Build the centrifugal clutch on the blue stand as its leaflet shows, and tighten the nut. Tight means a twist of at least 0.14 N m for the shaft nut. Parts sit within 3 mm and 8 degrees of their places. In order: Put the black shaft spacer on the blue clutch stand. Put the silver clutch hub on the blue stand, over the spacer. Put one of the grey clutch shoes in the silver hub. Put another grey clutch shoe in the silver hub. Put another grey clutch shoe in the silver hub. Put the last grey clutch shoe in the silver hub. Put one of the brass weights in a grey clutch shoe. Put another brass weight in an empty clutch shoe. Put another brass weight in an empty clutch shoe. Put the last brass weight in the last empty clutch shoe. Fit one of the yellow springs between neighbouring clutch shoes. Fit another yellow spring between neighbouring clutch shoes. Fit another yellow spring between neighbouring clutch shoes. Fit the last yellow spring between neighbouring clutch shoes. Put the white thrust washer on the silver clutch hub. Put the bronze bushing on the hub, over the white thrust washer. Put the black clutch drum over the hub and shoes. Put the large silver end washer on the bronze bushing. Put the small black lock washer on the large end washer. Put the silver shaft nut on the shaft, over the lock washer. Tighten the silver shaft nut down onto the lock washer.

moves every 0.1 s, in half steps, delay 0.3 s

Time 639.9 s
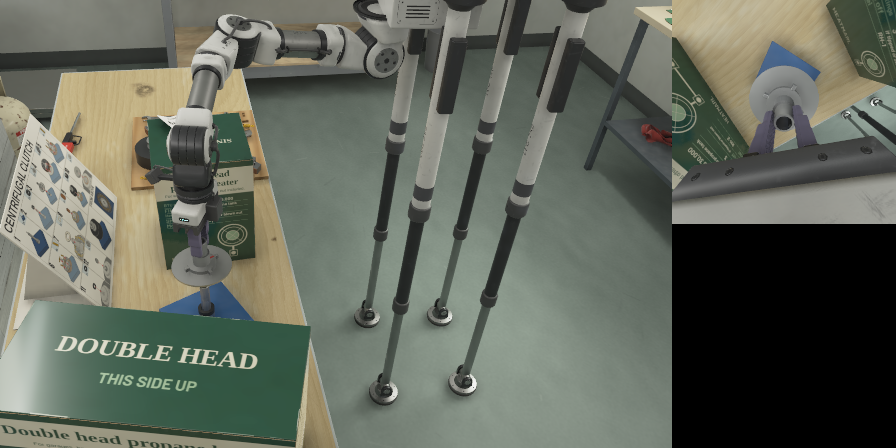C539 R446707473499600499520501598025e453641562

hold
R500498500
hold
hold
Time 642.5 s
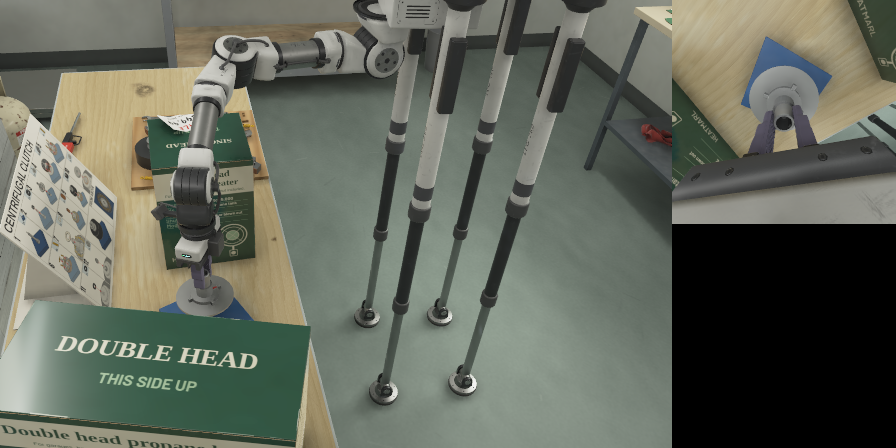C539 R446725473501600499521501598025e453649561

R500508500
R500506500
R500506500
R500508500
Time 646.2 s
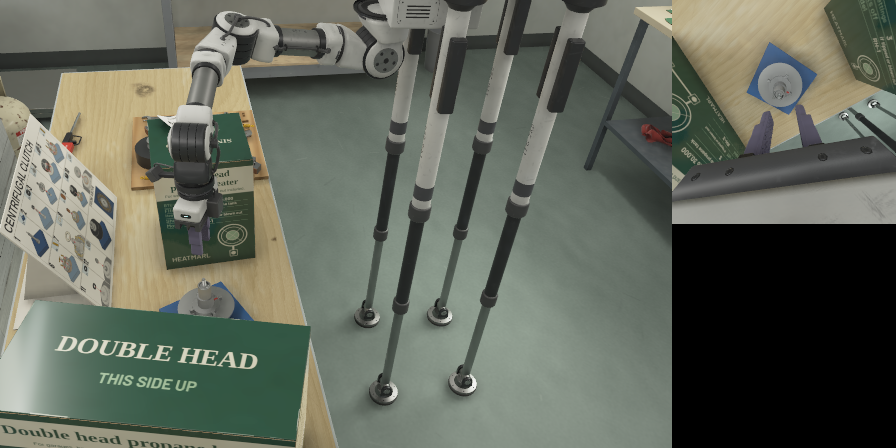C539 R446698478500600499514501599046e451633570

R498432584502490500500e484486578
R498452598500490500500e480500594
R498476608500490498500
R500490612502490498500
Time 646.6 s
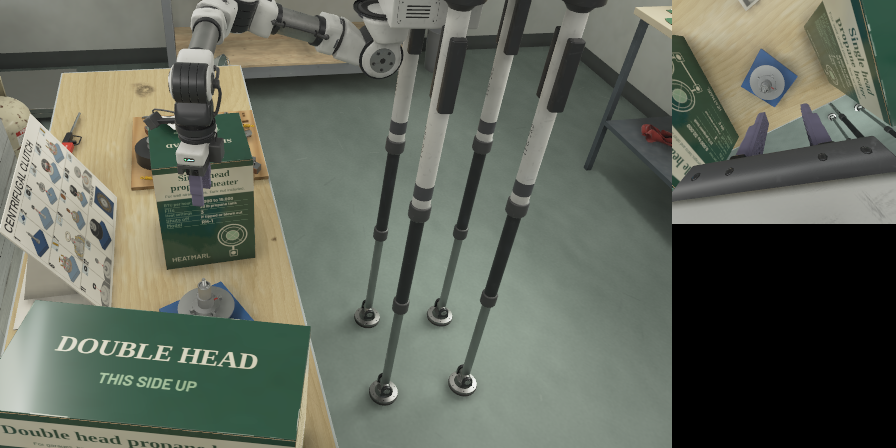C539 R446678492500600499506501600046e450624585

R500498614502490500500
R498500614500488500500
R498500614500488500500
R500500614502490498500e520514608
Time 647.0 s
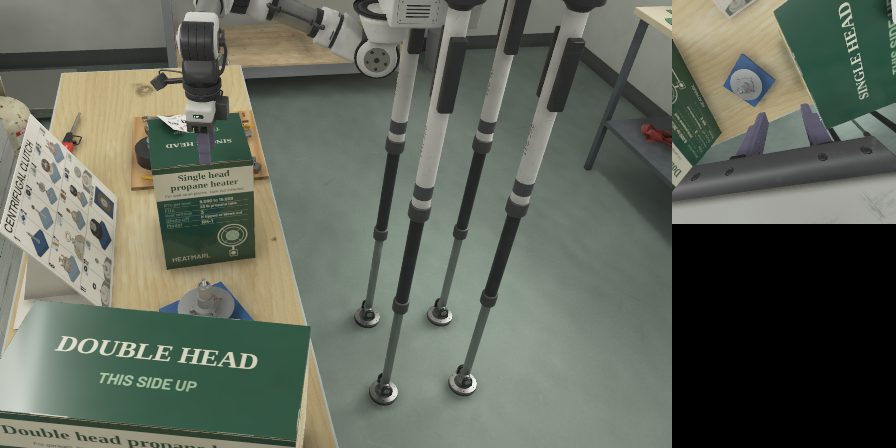C539 R446674515500600499499501600046e448623609

R500502614502490498500
R500502616502490498500
R500500616500490500500
R500500614500490500500e556508605
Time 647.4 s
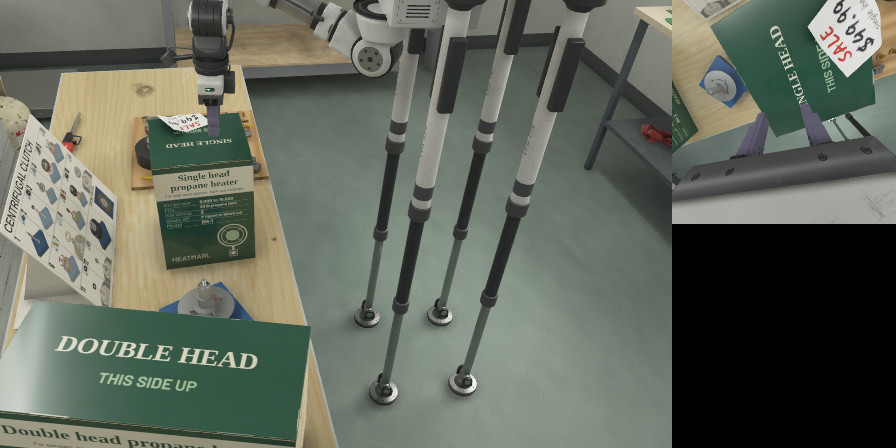C539 R446674540500600499490501600046e453625633

R500502614502490500500
R500502616502490498500
R500502616500490498500
R500506614500490500500e578524584
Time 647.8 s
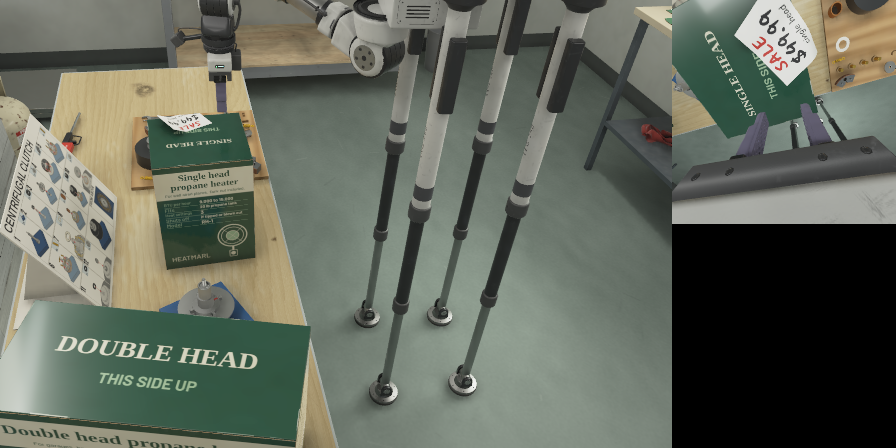C539 R446674564499600499483501599046e464628655

R500522606502490500500e577526574
R502544596502488500500e579518562
R505574572502488500500e569516549
R507596550502490500500e547532537
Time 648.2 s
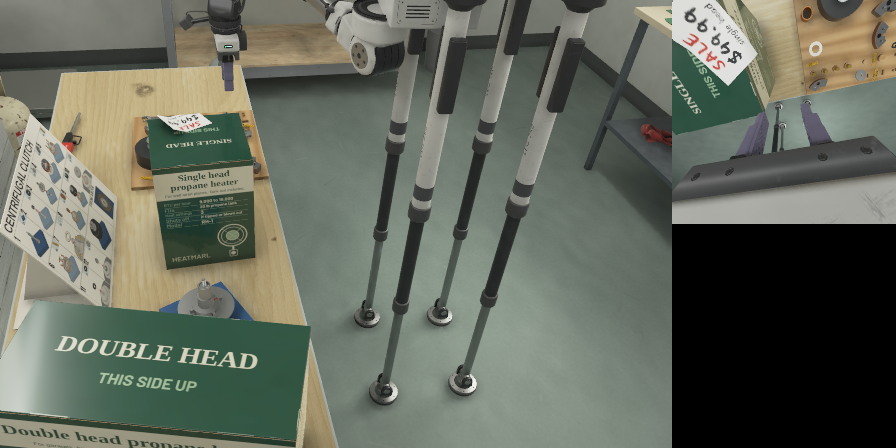C539 R447675589499600499475501597046e481634674

R509606536502490500500
R511608530500490500500
R513610528500490500500
R513610528500490500500
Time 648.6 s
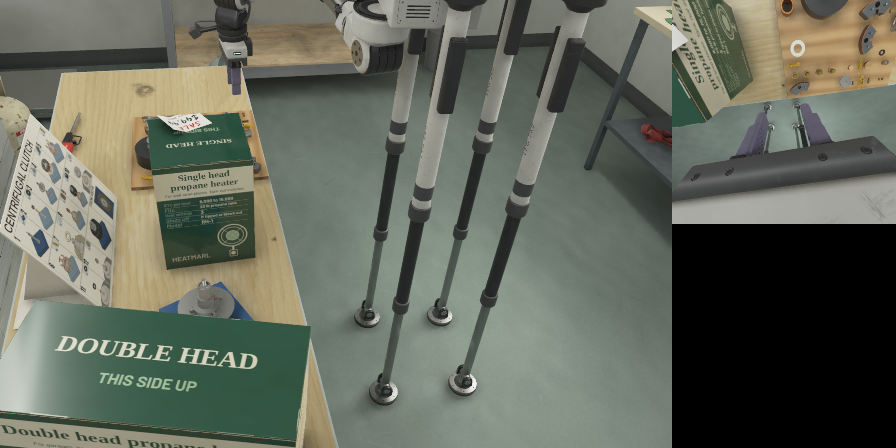C539 R448692603500600500467500595046e492641683

R515608526502490502500
R515606526502490502500
R515600526500490500500
R514590524500492500500e526544509
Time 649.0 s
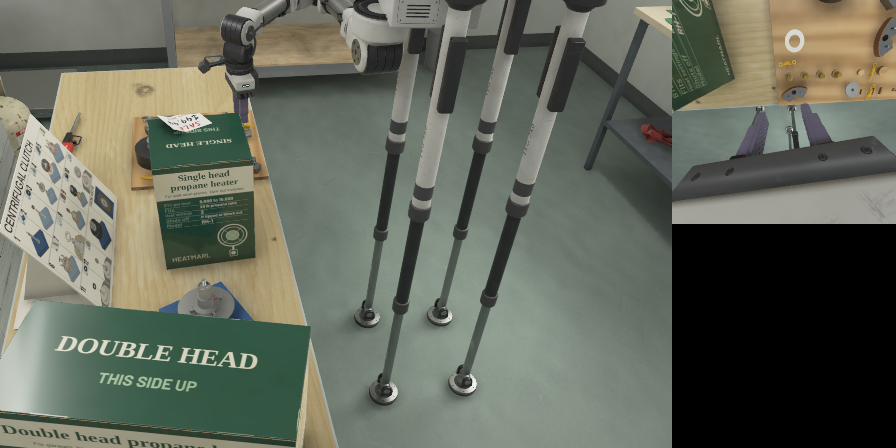C539 R451716609500600500460500592046e498653687

R512574518500494500500e520540504
R510556514500494500500
R506538510
R502524506
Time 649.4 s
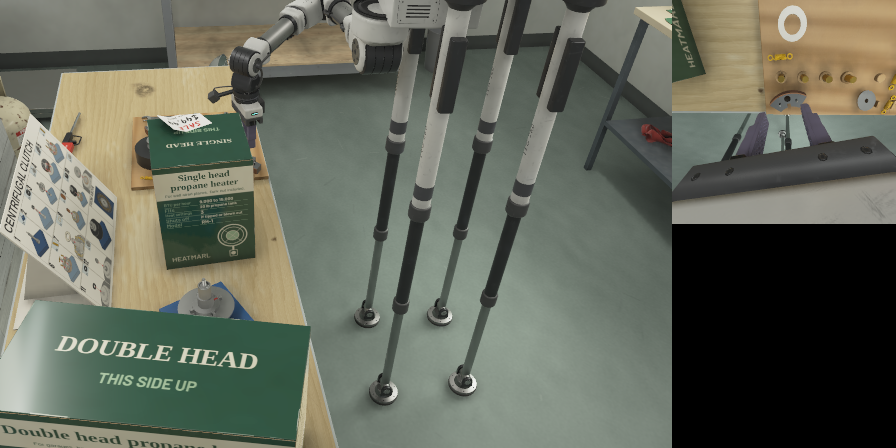C539 R454736614500600500454500589046e503663688

R500510502
hold
hold
hold
